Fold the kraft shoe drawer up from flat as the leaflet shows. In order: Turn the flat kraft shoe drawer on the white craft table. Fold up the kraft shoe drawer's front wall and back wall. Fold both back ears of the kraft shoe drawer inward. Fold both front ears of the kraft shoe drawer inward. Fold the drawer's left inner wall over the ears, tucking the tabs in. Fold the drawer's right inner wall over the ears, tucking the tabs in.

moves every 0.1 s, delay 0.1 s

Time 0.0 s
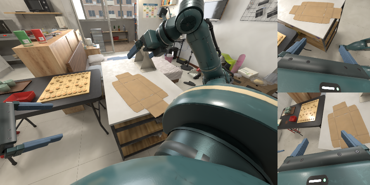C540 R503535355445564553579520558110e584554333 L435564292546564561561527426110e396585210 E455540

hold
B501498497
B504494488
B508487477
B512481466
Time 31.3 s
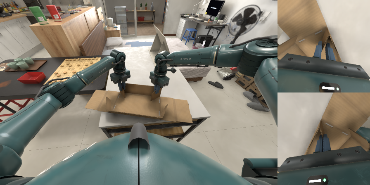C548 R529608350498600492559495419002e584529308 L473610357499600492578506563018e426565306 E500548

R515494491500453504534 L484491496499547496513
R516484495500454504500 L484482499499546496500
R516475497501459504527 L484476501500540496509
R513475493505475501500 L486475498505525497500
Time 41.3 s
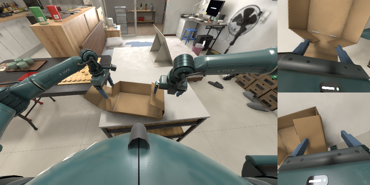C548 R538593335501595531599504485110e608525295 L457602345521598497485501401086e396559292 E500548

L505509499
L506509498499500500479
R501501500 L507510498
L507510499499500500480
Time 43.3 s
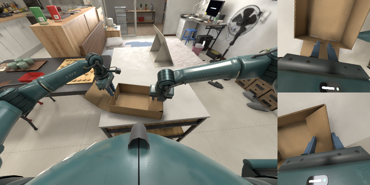C548 R530609336505595531599500484049e596532303 L462605345520598497485500401025e398561294 E500548

R503512500
R502512500499500500490
R504509500499500500488
R504507500500499501490
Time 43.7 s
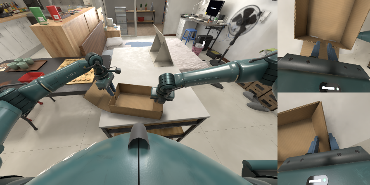C548 R532613336505595530599500484030e597534303 L462605345521598497485501401025e398561294 E500548

R505510500500500500490
R506514499499500499490
R505516500
R503518500499500500491
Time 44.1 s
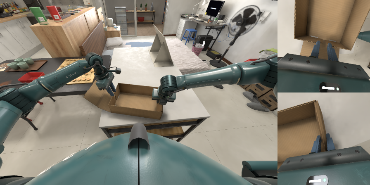C548 R534615336505595531599500484018e599535302 L462605345521598498485501401025e399562294 E500548

R504515500499500500491
R502516500
R502516500499500500497 L499508499499500500500
R502515500
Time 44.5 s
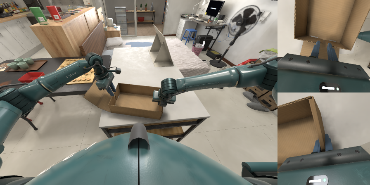C548 R535618336505595531599500484009e600537302 L462605345521598498485501401025e399562294 E500548

R502518500
R502520499
R502520499e496507502
R502523499
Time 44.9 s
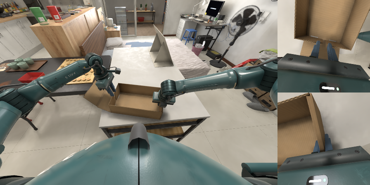C548 R535620336505595532599501484009e599539302 L462605345521598498485502401025e398562294 E500548

hold
hold
hold
R502519501501499499506
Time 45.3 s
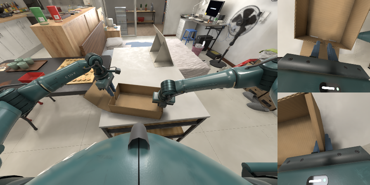C548 R535621336504595530599501484010e599538303 L462605345521598498485501401025e398562294 E500548

hold
hold
hold
R504516503504500498510
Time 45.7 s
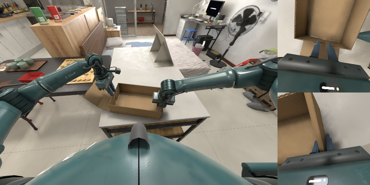C548 R534622335503596527599501485016e599538303 L462605345521598498485501401025e398562294 E500548

R505516503504500496500
R506516503504500493500
R507516503504500492500
R507516503504500492500
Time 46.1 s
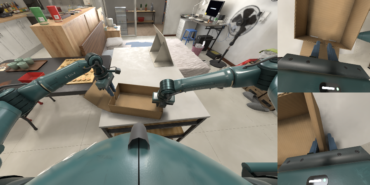C548 R535622335507596526599497485026e598538303 L462605345521598498485501401025e398562294 E500548

hold
hold
hold
R504513504 L499495501499496501513
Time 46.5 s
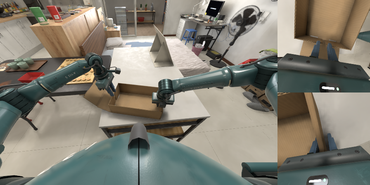C548 R536622335510596525599493485026e596538304 L462605345521598498485501401025e398562294 E500548

R503511504 L498483501499492502525
R503509504 L498475502499488502500
R503507504 L496473503500484501523
L487478505500475501500
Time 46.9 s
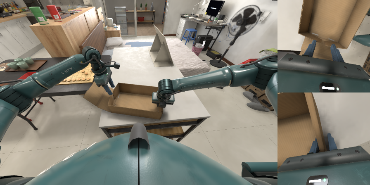C548 R536621334511596526599493485026e596538304 L461597345519598500499500400054e398559294 E500548

L476483506501465502520
L463486509502454501500
R502508503 L454489511502447498520
L448493513503447496500
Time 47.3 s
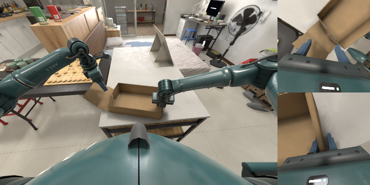C548 R536621335512596527599492485026e596538304 L449589347515598513554503416083e392555290 E500548

L446496512504454495514
L442501512504463495500
L439505513503470496509
L446510512502478496500
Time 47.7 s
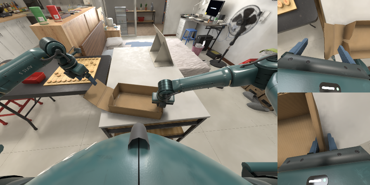C548 R536621335512596527599492485026e596538304 L424588352510596526594500466105e381553278 E500548

L458514510502485497500
L476519506501492499500
L491524502
L498526501
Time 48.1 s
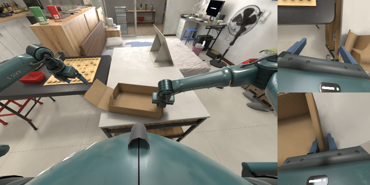C548 R536621335511596527599492485026e596538304 L409594355508595530599496485110e377553271 E500548

L499523501
L500515501
hold
hold
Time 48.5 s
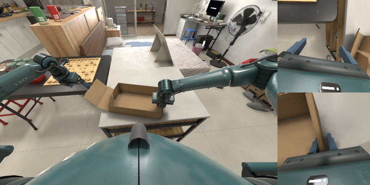C548 R536621335512596527599492485026e596538304 L408602355508595530599497484110e377556270 E500548

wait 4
L500501502
hold
hold
hold
L516497497
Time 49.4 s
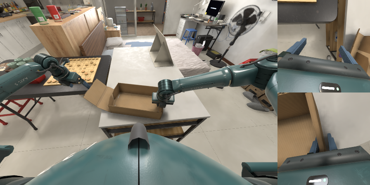C548 R536621335512596527599492485026e596538304 L408602356508595530599497484110e377556270 E500548

L532492494
L535488495
L530487496
L530486497
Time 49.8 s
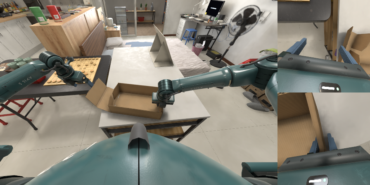C548 R536621335511596527599492485026e596538304 L418599354508595530599497485110e378556272 E500548

L533484496
L536484496
L538486495
L541492495e515500520
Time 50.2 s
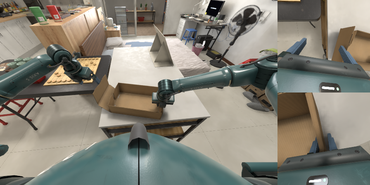C548 R536621335512596527599492485026e596538304 L432591351508595530599497485110e382556279 E500548

L540497495
L537503496
L534509496
L529514497
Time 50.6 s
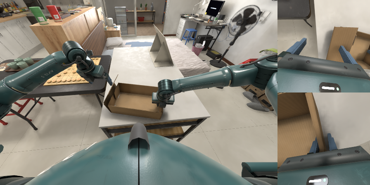C548 R536621335512596527599492485026e596538304 L449589349508595530599497485110e389557287 E500548

L524518497
L519520498
L513521499
L509521499500500502500
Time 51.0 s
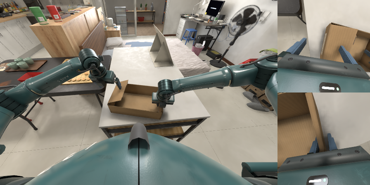C548 R536621335512596527599492485026e596538304 L460596347508595531599497485110e395561291 E500548

L508518499500500503486
L508514499500500503500
L508511500500500502472
L508509500
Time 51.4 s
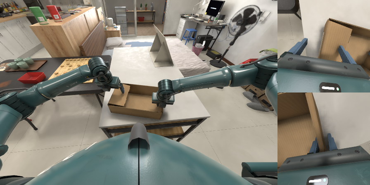C548 R536621335511596527599492485026e596538304 L464603347505595531599500485099e398565292 E500548

L508508500500500500475
L507507500
L506508500499500500484
L503510500
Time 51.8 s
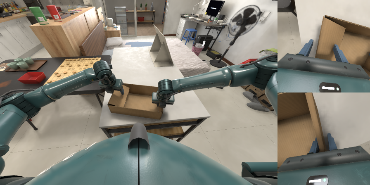C548 R536621335512596527599492485026e596538304 L467606346505595531599500485065e400566293 E500548

L500512501500500500492
L498512502
L496512502500501500491
L495512501
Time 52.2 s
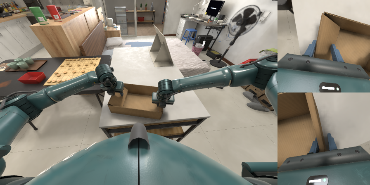C548 R536621335512596527599492485026e596538304 L468610346505595531599500485048e401568293 E500548

L495511501499500500487
L494508502
L495507502500500500490
L494509502500500501490
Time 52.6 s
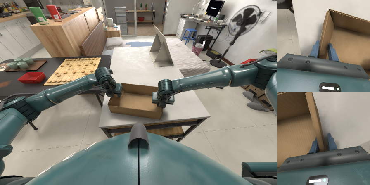C548 R536621335511596527599492485026e596538304 L466614346505595530599500485028e399569291 E500548

L494512502500500501490
L495515502
L496517501499500500492
L495515501
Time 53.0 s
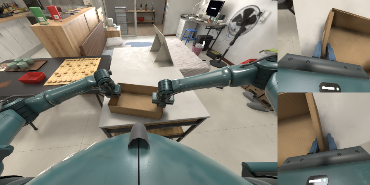C548 R536621335512596527599492485026e596538304 L464616347505595531599500484016e398570290 E500548

L497516501
L497517501
L497517501
L497518501
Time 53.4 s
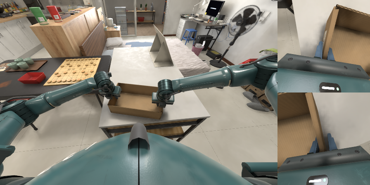C548 R536621335511596527599492485026e596538304 L463619347505595532599500485009e398571289 E500548

L497520500499500500497
L496522500
L496525500499500500500
hold
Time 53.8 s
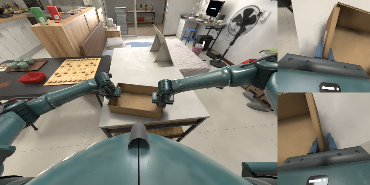C548 R536621335512596527599492485026e595538305 L463620348505595531599500485009e398571289 E500548

L496526500
hold
R502508503 L496525500499500500507
hold
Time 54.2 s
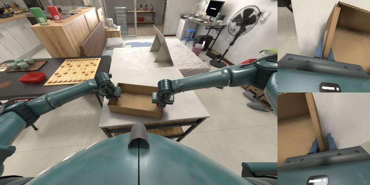C548 R536621335512596527599492485026e595538305 L463620348505595531599500485009e398571289 E500548

hold
hold
L496520503504500501510
L496520504505500502500
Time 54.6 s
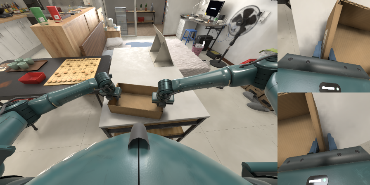C548 R536621335512596527599492485026e596538305 L463621347505596527599500485016e399571290 E500548

L495520504505500504500
L494520504505500505500
L494520504505500505500
L496519504505500503500
